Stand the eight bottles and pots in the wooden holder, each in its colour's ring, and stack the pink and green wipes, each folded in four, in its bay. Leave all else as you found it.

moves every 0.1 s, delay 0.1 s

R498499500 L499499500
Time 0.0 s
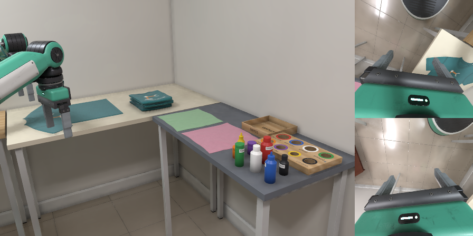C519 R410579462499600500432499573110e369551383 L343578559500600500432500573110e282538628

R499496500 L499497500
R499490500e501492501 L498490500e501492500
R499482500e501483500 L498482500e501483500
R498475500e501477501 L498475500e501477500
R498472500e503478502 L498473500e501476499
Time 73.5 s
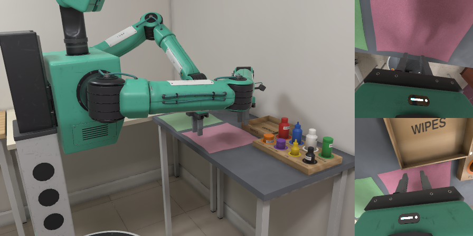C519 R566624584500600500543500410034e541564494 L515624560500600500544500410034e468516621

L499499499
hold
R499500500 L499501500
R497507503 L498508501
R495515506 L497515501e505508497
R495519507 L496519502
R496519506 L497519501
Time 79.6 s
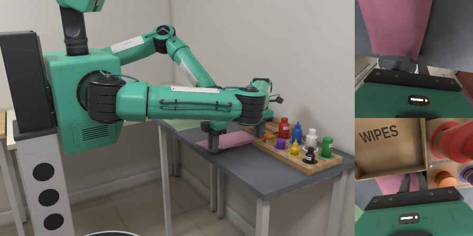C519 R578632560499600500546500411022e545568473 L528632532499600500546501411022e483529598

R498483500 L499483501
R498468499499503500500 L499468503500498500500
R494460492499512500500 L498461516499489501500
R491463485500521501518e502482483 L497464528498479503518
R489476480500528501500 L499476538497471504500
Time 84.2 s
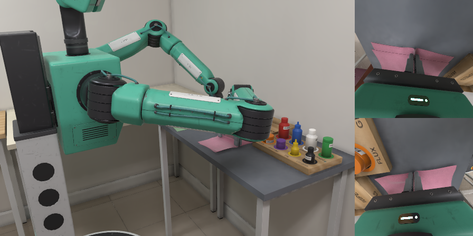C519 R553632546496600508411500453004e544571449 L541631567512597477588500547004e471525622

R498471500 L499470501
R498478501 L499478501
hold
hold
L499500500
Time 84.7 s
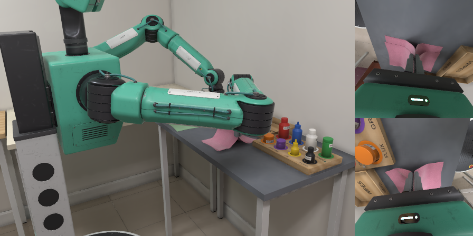C519 R553623546496600507411500453004e545566449 L541622567512597477588500547004e469519623

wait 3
L498499500
hold
R499499500
hold
hold
R499486500 L499487501
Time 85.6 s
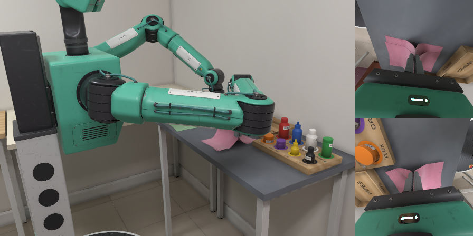C519 R553623546496600507412500453004e545566449 L541622567512597477588500547004e469519623

R499472500 L499472501
R499459500500500499500e502478503 L499459501
R501454502501500498500e502476504 L502454502500500499500
R510457505502500496500 L510458506502500496500
R519468510503501494500 L519469510503501494500
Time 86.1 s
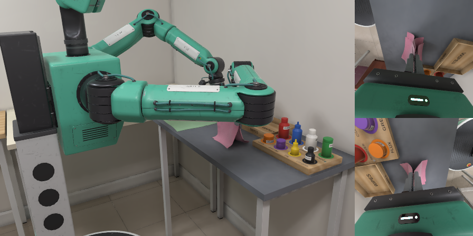C519 R553608546497600508411501453004e545558449 L542607567512597477588500547004e464512624

R532484515504501492500 L532484516504501492500
R541497520505501490500 L542498521505501490500
R545506523505501489500 L545507523506501489500
R546510522505500488500 L544511523506500489500
R542516521505500488500 L541517522506500489500
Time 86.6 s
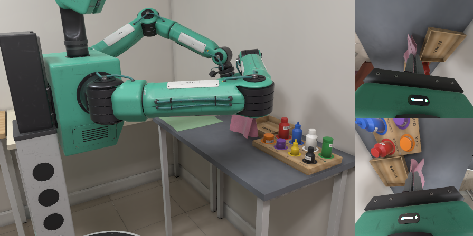C519 R571601555512598516412518456004e546556455 L560600576527595485588483545004e466513621

R540521520506500488500 L540523521506500488500
R540523521506500489500 L540524522506500489500
R541521521505500489500 L540522522505500490500e518537495
R541521521504500491500 L539521522505500491500e518544496
R539522521503500492500 L538522522504500492500e517552495
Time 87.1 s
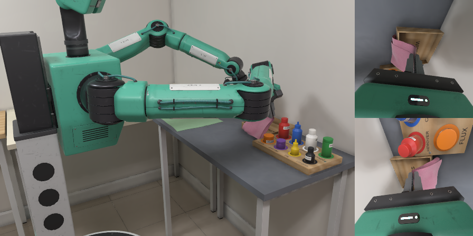C519 R594612566530592525417538458004e546562464 L582611587544590493583463542004e475527617

R535528518502500495500 L534528519
R529530514 L528532516
R520528509 L519529511
R512522505 L511522507
R504512502 L504512504
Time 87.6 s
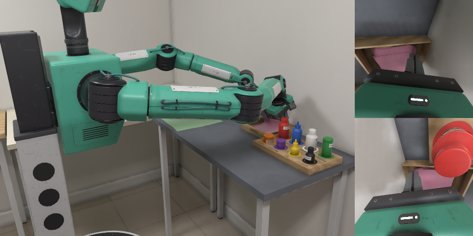C519 R611626575535589528420544460004e545569479 L600626596549587496580456541004e483552610

R501505500500500499513 L499504502501499499513
R499501500
R498499500
L498499499
R498498500 L498498499
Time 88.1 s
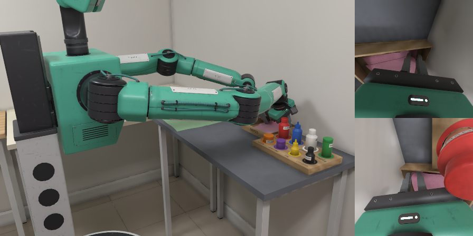C519 R613629576536589528421545459017e544571481 L601629597550587497580455541017e483556608

R498498500
hold
hold
R497483501 L498488500
R494466501500499500500 L497478501500501500500
R485455502499496501500 L492470503500503500500
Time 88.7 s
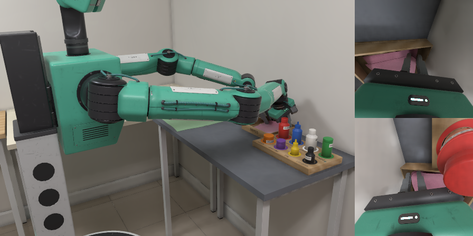C519 R613627576536589528420545459017e544570480 L601628597550587497580455541017e483554608

R476453503498492502517 L486468507500506502500
R468456505498489502500 L481467512500509503500
R462462506497487503500 L476468515500512504517
R455473507496485504500 L471470518500515505500
R449481508496482504500 L467471520501518506500
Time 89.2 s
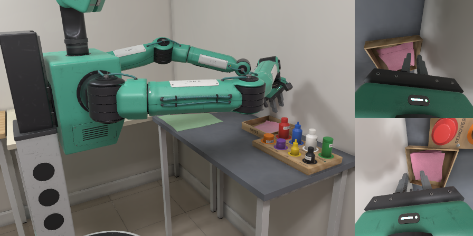C519 R600605577529591530426541446034e546559475 L594611601546588492586458530018e478542619

R446492509495481504500e500494500 L465476521502519507500
R445497509495481503500 L465481521502519507500
R444500510494481503500 L465487520502519506500
R445501511494482503500 L466492519503519506500
R445501512494482503500 L467496518504519506500
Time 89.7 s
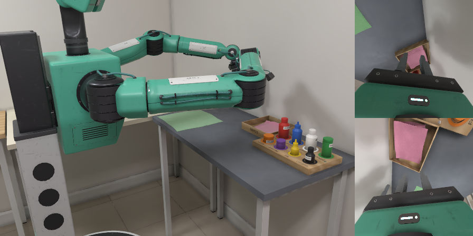C519 R572600582514595529447532422034e546556474 L577600612532593482595468498034e467536634

R445501512495482502500 L468499518504519506500
R446500512495482502500 L469500516504519505500
R446500513494482501500 L470500514504518504500
R447499514494483501500 L471499513504518504500
R447499515495483501500 L472499513505518504500
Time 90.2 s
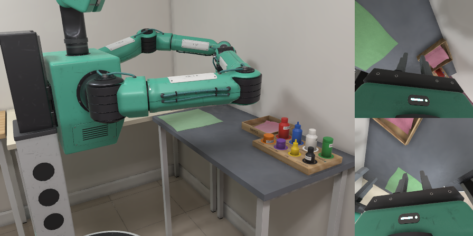C519 R544600588503598522475522406034e545555483 L560600621516597481590477463034e459534643

R449500515495484500500 L474500511505517504500
R449500516495484500500 L475500510505516503500
R449499516495484499500 L476499509506517502500
R450499517495484499500 L476499509506517502500
R450499517495485499500 L477499508505516502500
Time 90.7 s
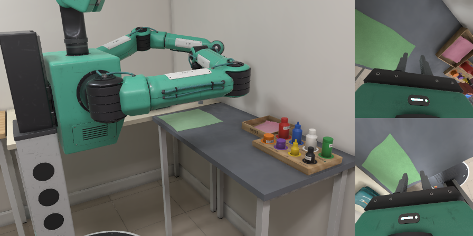C519 R516601597498599512505512401034e540553500 L547600628506599487574487434034e452532649

R450500517495485499500 L478500507505516502500
R451500517496485498500 L478499506506516501500e490492505
R452499517496485498500 L479499505506516501500e490493505
R458499515497487498500 L482498505505514501500
R467499512498489498500 L487499504503511500500
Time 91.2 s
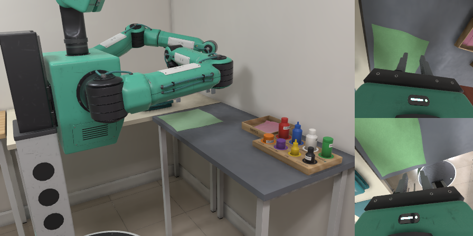C519 R490601606499600502533503406034e529551520 L535600632501600496551496414034e444528653

R482499506499494499500 L493499501502506500500
hold
hold
hold
hold
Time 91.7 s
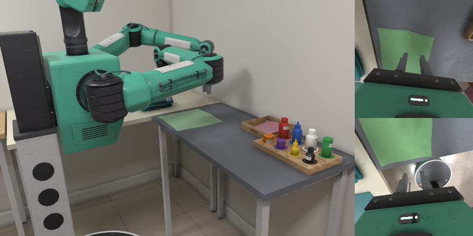C519 R481601610501600500542500409034e524550527 L532600633500600500542500409034e442527655

hold
hold
R500499498 L500499498
hold
R500499498
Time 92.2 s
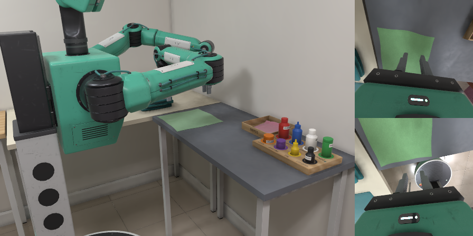C519 R481601610501600500542500409034e524550527 L532600633500600500542500409034e442528655

hold
hold
B503503500
B510513500
R500500500 B517523500
B519526500
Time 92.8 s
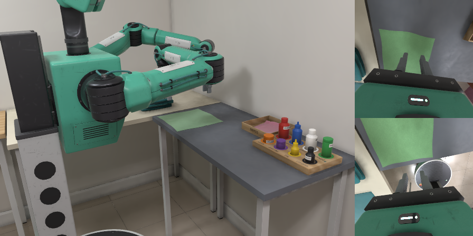C519 R482600613501600501542500409034e524550529 L532599636500600500542500409034e442528657

B515520500
hold
hold
hold
hold
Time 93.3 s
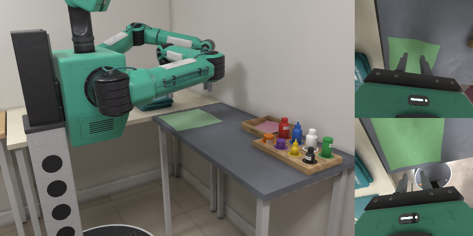C519 R483600621501600500542500409034e526550539 L534599645500600500542500409034e444527667

hold
hold
hold
hold
hold
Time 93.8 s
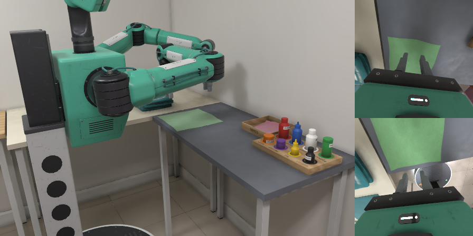C519 R483601622501600500542500409034e526550539 L534600646500600500542499409034e444528667

hold
R499510500 L500509500
R498521500 L500521500
R497533500 L500533500
R496541500500499500500 L501540500
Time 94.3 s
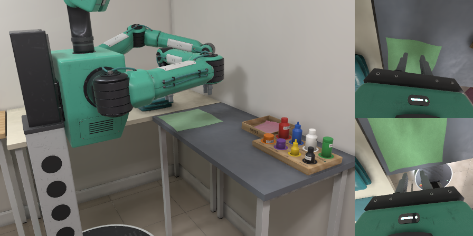C519 R483607622500600500542500409034e526552539 L534606646500600500542499409034e445530667

R496545500 L500545500500499500500
R496544501 L500545501501499500500
R497537501 L500537500
R497529500 L500528499
R499521499 L500521499e506510497
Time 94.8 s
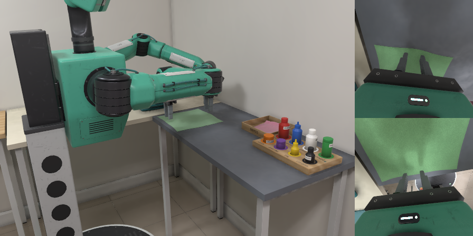C519 R481629623500600500543500410034e524564541 L535628646500600500543500410034e449541668

R499516498 L500516499
R500509498 L500508499
hold
hold
R500503499499499501500 L499503499500499501500
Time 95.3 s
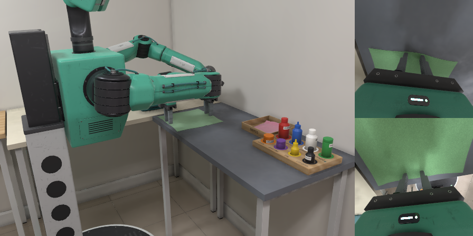C519 R481634623501600500543500410034e524568541 L535633646501600500543500410034e450544667

R500503499499499501490 L499502499500499501490
R500503499500500501490 L499502500500500501490
R500503498500500500490 L499503500500500501490
R500503498500500500490 L499503499500500501490
R499502499499500500493 L499502499500500500490
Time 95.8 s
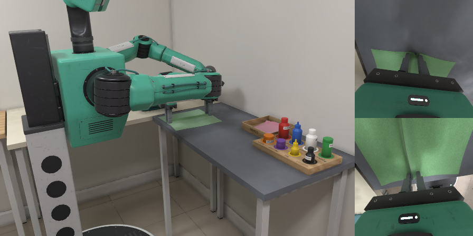C519 R481634623500600500544500410014e524568541 L535633646500600500543500410015e450544667

R499502499499500500493 L499501500500500500493
R499501499500500500493 L498501500500500500493
R500501498
L499501499500500501495
hold
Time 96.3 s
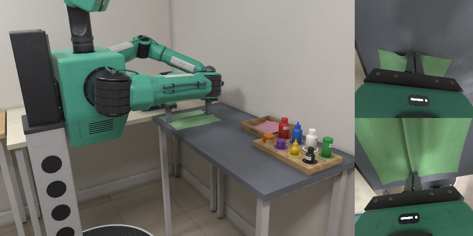C519 R481634623500600500544500410003e524568541 L535633647500600499543500410002e450544667

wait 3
R500499498 L499499499
R500496498 L499496499
R500485498500500500495 L500485498
R500473497 L500472497
R500461495 L501461495
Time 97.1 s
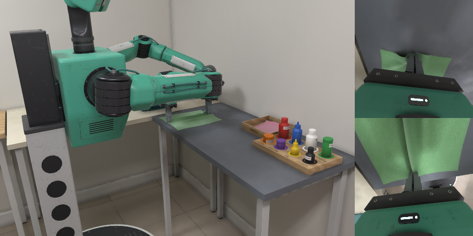C519 R481632623499600500544500410002e524567541 L535631647499600499543500410002e450543667

R501455493 L502455493501499500500
R504452491 L504452492
R505453488500499501500 L505453489500499500500
R508458482500498501500 L507458484500499500500e505481490
R511466474 L511465477500499500500e512483485
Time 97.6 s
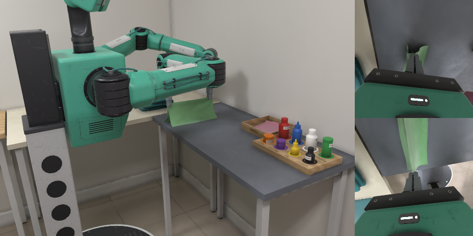C519 R483609620499600500544500410002e528554537 L536608643499600500544500410002e448532666

R515482467500499500500 L515482470500499500500
R517499464 L518500464500499500500
R518514462 L518514463
R518521463 L519520464
R518521462 L519521462
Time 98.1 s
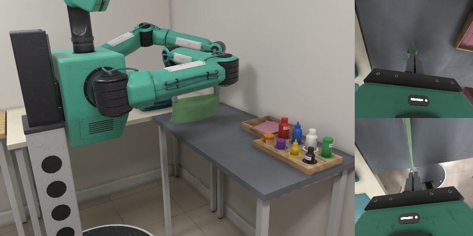C519 R491603603499600500546501411002e537551522 L544602628499600500546500411002e458529657

R518519460499500500500 L519519461
R518520460 L518520461
R518523462 L519522462
R517526464 L518525465
R516528465 L517528467
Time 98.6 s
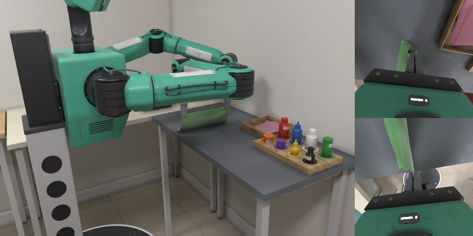C519 R501615583499600500546500411002e545558501 L554614607499600499546500411002e471536643

R514530468 L515530470
R513530471 L514531472501500498500e519522471
R510524476 L511524477e515518475
R508517481 L509516482e512516479
R504508490 L505508491e507510487
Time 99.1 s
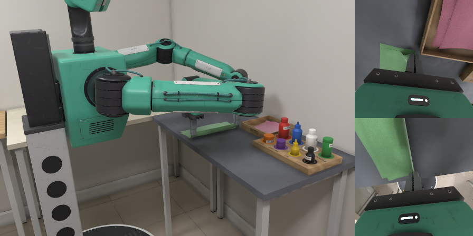C519 R509630567499600500546500411002e548566483 L562630591499600500546500411002e482547629

R500503497500499500520 L501503498500500500520
L499499501
R499498501
L498497500
R499497501 L498497500
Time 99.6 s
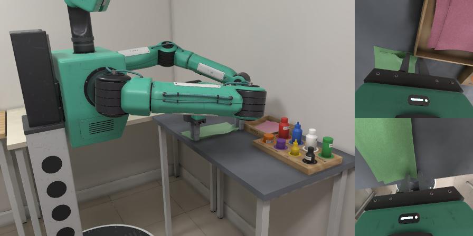C519 R511632564499600500546500411022e548567479 L564632589499600500546501411022e483549626

hold
hold
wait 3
R499499501 L498499501
hold
hold
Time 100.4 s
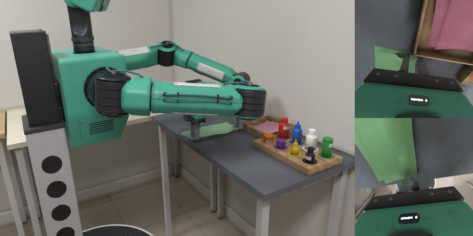C519 R511632564499600500546500411022e548567479 L564631589499600500546501411022e483548626

hold
R498485500 L499485501
R500472500500503500500 L496472502499498500500
R508473498499513500500 L484472510498488501500
R517483496499524501518 L471483518498476503518
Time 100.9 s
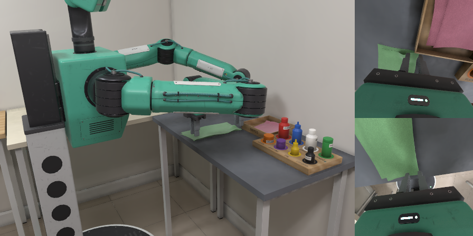C519 R511626565499600500545501411022e548564479 L564626590499600500547500412022e482545628

R522492497500530502500 L465492522497470504500
R524497498500532502500 L463498522496468504500
R522500500500532501500 L464499519495467503500
R521499503500533501500 L465499516495467503500e476491530
R519499506500533501500 L468499512495467503500e476490526
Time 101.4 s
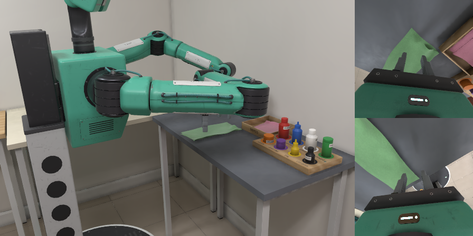C519 R522622563496600500494500400040e548563473 L547622600496600492585499447040e470537645

R517500509500532501500 L470500509495468502500e476491524
R515500514501532501500 L473499505494468501500e477493522
R514499517501533501500 L474499503494467501500e477490519
R513499520502532501500 L476499500495468500500e479491516
R511499521502531501500 L479499497495469499500e482490512
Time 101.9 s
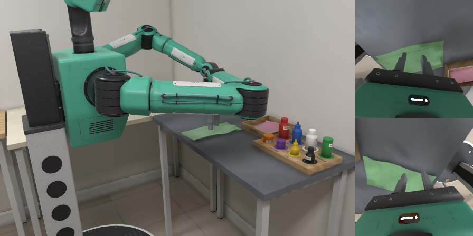C519 R532622569495600503437499422040e548564475 L532621604502598480600499505040e457530658

R509501518501527500500 L483501496495474499500
R507503514501520500500 L487501497496480499500
R503503508501511500500 L492502498498489500500
hold
hold
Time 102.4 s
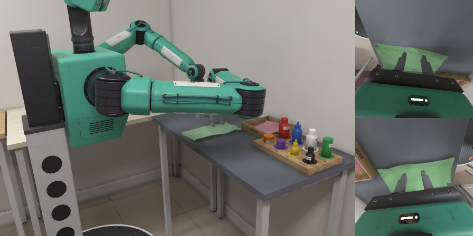C519 R536623578496600507411499455040e548566481 L524622603512596476589500545040e449525663

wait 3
R500499499 L500499499
hold
R499499499
hold
hold
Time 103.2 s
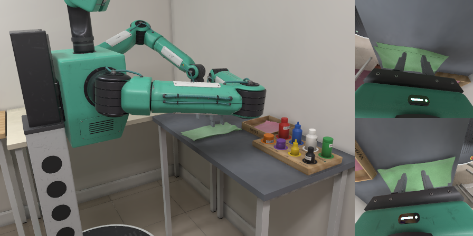C519 R536623578496600508411500455040e548566481 L524622603512596476589500545040e449525662

R499507497e500501499 L502504492501501500500
R499515494 L505509486
R500519493500501500500 L504516488501501500500
R500519495 L501521494
R499517497 L499521498
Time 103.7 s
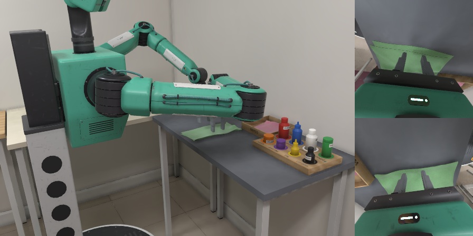C519 R536629576496600508410500456040e548568479 L526628599511597477590500544040e454527660

R499514499 L499516500
R499508500 L499508500
R499502500 L499503500
L499503500
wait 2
L499502500
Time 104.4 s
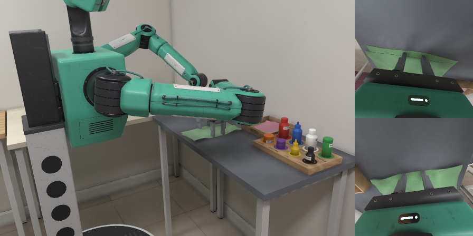C519 R536634576496600508410500456040e547571479 L526633598512597477590500544040e456531659

R499502500500501499490 L498502500500500500490
R499502500500501499490 L498502500500500500490
R499503500500500500490 L498503500500500500490
R500502500500500500490 L499502500500500500490
R500502500500500500490 L499502500500500501490
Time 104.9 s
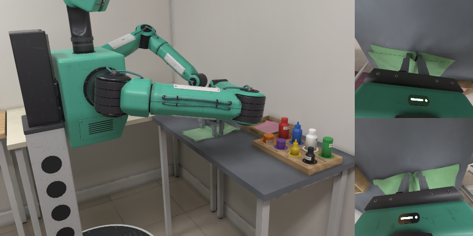C519 R536634576496600508410500456021e547571479 L526633598512597477590499544020e456530659

R500501500500500500490 L499501500500500501490
R499500500500500500493 L499501500500500500494
R499500500500500500495 L499500500500500500495
hold
R499499499500500500495 L498499500
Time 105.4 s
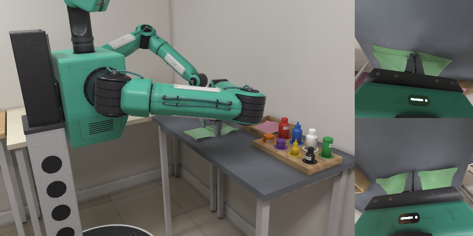C519 R536634576496600508410500456003e548571479 L526633599511597477590500544004e456531659

R499497499 L498497500
R500492500 L499493500
R500486500 L499487500
R499477499 L499477500
R498471499 L499471499
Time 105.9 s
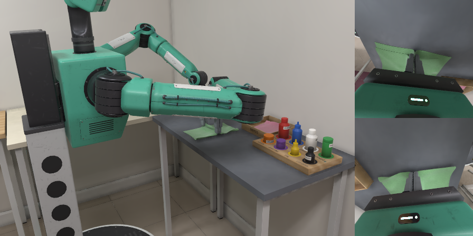C519 R536630576496600508410500456002e548569479 L525629599511597477590500544003e455529659

R499479500 L499479499
R499492500
L500499500
hold
L499499499
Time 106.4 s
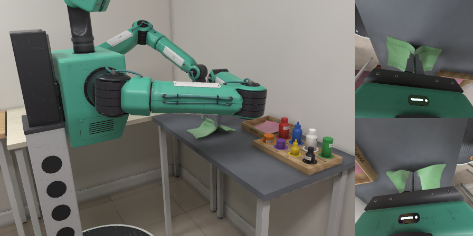C519 R536623576496600508410500456002e548566479 L526622599511597477590500544003e453525660

R499498499 L498498499
R499488499 L499488499
R499475500 L500475500
R501462498501500499500 L501462499500500499500
R503455496 L504455496500500498500
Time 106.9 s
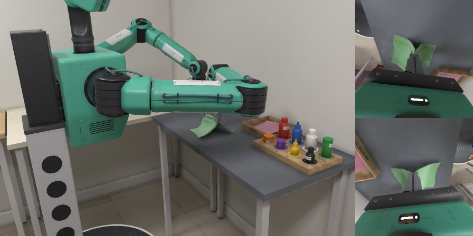C519 R536616576496600508410500456002e548563479 L526615599511597477590500544003e451523660

R510456489501500498500e501477490 L510456489501500498500
R517463481501499497500e500479481 L516463481502500497500e505490491
R523475471502499496500 L522475471502500497500e518486475
R526488463502500497500 L525488463502499497500e527488466
R528494458502500497500 L528493458502499496500e531493463
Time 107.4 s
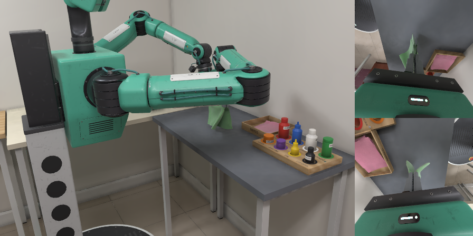C519 R545598567502599511411506456002e548553470 L534597589516596479590495544003e452514654

R528497459501499496500 L529497460502500496500
R534501473501499495500 L534500473502500495500
R541505490502500494500 L541505490503499493500
R545510505503500492500 L545510506503500492500
R546513514504500491500 L545514516504500492500
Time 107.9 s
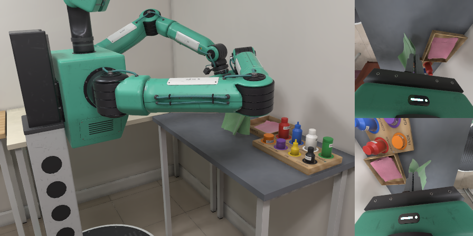C519 R564599553509598515412515456002e546554453 L553597575525596484588485545003e467513637

R544517519505500490500 L543518520505500490500
R541520521505500489500 L540521521505500489500
R540521522506500488500 L539522523505500489500
R540520523506500488500e503512520 L540521524505500489500
R541518523505500490500e503508523 L541519524505500489500
